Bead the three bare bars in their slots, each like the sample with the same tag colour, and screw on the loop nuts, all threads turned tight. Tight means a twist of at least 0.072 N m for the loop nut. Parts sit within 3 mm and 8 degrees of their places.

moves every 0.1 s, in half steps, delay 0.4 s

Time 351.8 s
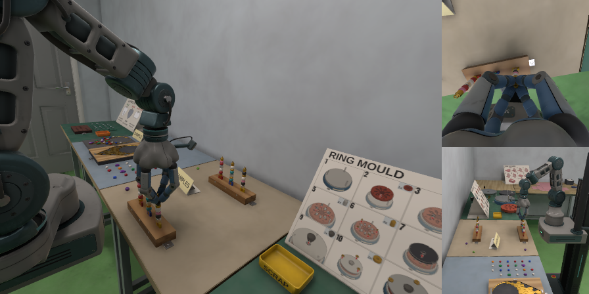C518 R468577377500600500472500404008t500487656i514500657m500514657r488500657e435473326

R500498500500498500500t500499500i501500500m500501500r499500500
R500500500500492500500t500497500i503500500m500503500r497500500
R500500500500482500500t500497500i503500500m500503500r497500500
R500500500500444500500
R500500500500404500500r497500500
R500500500500384500500t500499500m500501500r497500500
R500500500500382500500e504500498
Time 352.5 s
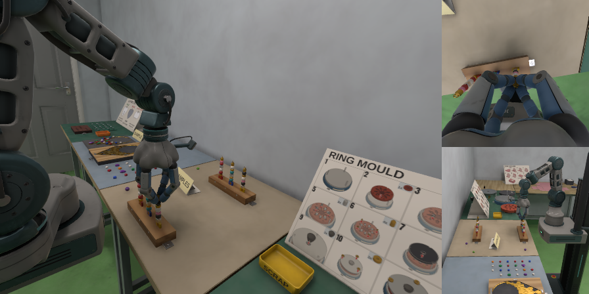C518 R468577377500600500475500403011t500485657i516500657m500515657r486500657e435473325

R500500500500380500500m500501500
R500500500500380500500t500499501
R500500500500380500500
R500500500498380500500
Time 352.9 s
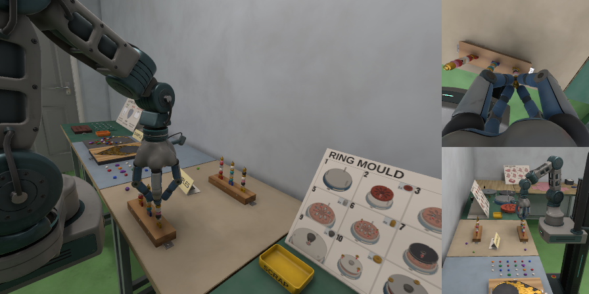C518 R468577377500600500534500406016t500483657i518500657m500518657r483500657e436473325

R500500500500380500500
R500502500500380500500
R500500500500380500500
R500500500500380498500
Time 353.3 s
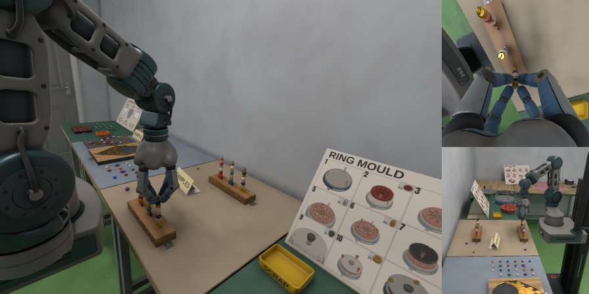C518 R468577377500600500594500466018t500482657i518500657m500518657r481500657e438472324

R500500500500382498500
R500500500498382500500
R500500500498380500500e498500508
R500500502500380500500
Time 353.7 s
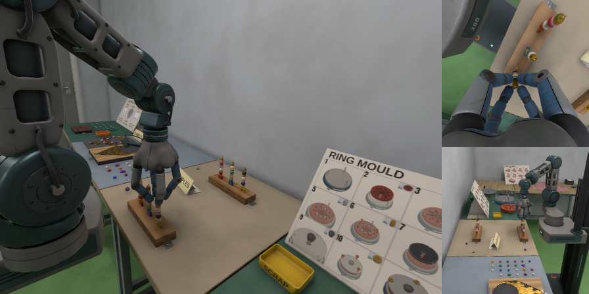C518 R468577377500600500585500552018t500481658i518500657m500518657r481500657e439472323

R498500500500380500500
R502500502500380498500
R502500500500380498500e496500502
R498500498500380500500
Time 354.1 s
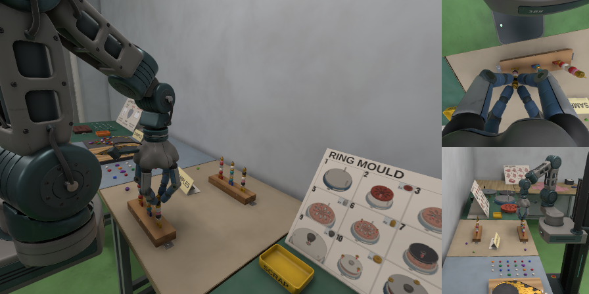C518 R468577377500600500503500600018t500482658i518500657m500518657r481500657e440472323

R498500498500380500500
R502500502500380500500e498502500
R500498500500380498500
R498498498500380498500
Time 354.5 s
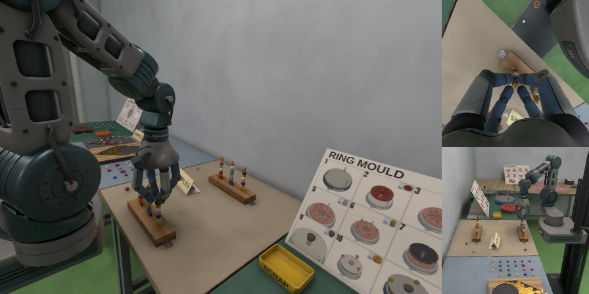C518 R468577377500600500425500566018t500482658i518500657m500518657r481500657e440472324

R502500500500380500500
R502502502500390500500
R498500500500430500500
R500500500500474498500
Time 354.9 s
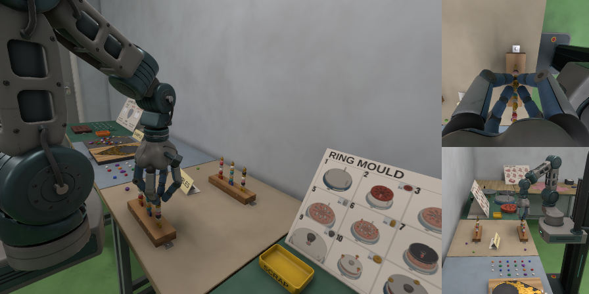C518 R468577377500600500400500494018t500482658i518500657m500518657r481500657e440472323

R500500500
R500500500500500500500
hold
hold
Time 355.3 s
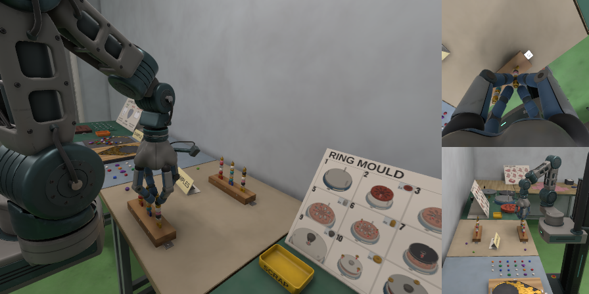C518 R468577377500600500430500428018t500482658i518500657m500518657r481500657e441472323

R500500500500502500500t500505500i495500500m500496500r505500500
hold
R500500500500502500500t500506500m500496500
R500500500500502500500t500506500i501500500m500496500r505500500
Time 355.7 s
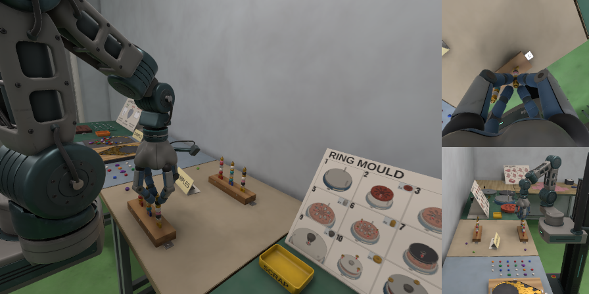C518 R468577377500600500432500427018t500482658i518500657m500518657r481500657e441472323

R500500500500504500500t500500499m500501500r505500500
R500500500500512500500t500503498i496500498m500497498r503500498
R500500500500552500500t500506497i489500496m500492496r506500496
R500500500500596500500t500507497m500491496r506500496
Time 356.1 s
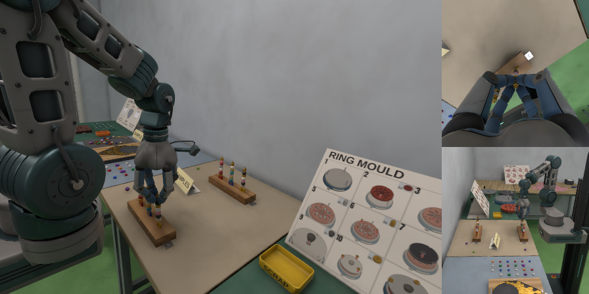C518 R468577377500600500431500428011t500486658i516500658m500516658r485500658e441472323

R498500500500616500500t500507497i489500495m500491496r508500496e492500506
R498500500500620500500t500508496i489500494m500490495r509500495
R498500500500620500500i487500493m500489494r511500494
R498500500500620502500t500510495i486500493m500488494r512500494
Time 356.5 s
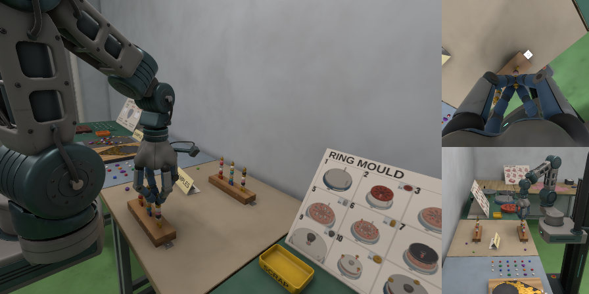C518 R468577377500600500420500440009t500487658i515500658m500515657r487500657e441472323

R498498500502620502500m500487493r513500493
R498498500502620500500
R498500502500620500500e490502506
R498500502500620502500
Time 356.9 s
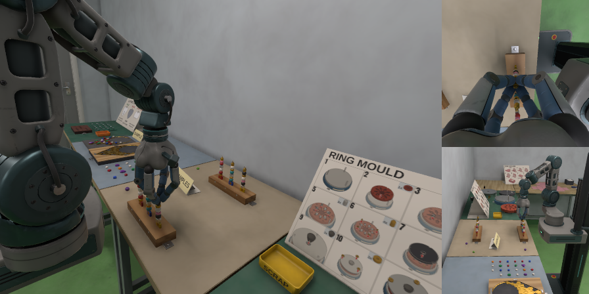C518 R468577377501600500403501523008t500487658i514500657m500514657r487500657e439472324

R498498502500620500500
R498498502500620500500
R498498502502620500500
R498500502502620500500
